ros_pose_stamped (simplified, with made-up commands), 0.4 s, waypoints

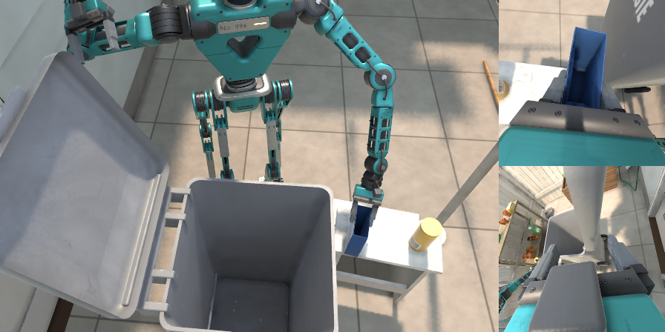R 231 -400 1254, 84 10 -53, -9 -94 -32, 94. L 535 334 640, 61 -29 -73, -44 -90 0, 55. Camera 1102 -142 1919, -56 8 -82, 17 99 -2
right_pose: {position: {x: 0.2314, y: -0.4001, z: 1.2543}, orientation: {x: -0.867, y: 0.118, z: -0.468, w: 0.122}}
right_gripper: {position: 0.0940}
left_pose: {position: {x: 0.5354, y: 0.3339, z: 0.6402}, orientation: {x: 0.907, y: -0.208, z: 0.356, w: 0.081}}
left_gripper: {position: 0.0547}

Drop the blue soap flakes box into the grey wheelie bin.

right_pose: {position: {x: 0.2315, y: -0.4001, z: 1.2543}, orientation: {x: -0.867, y: 0.118, z: -0.468, w: 0.122}}
left_pose: {position: {x: 0.5357, y: 0.3338, z: 0.6433}, orientation: {x: 0.907, y: -0.208, z: 0.356, w: 0.080}}
left_gripper: {position: 0.0509}
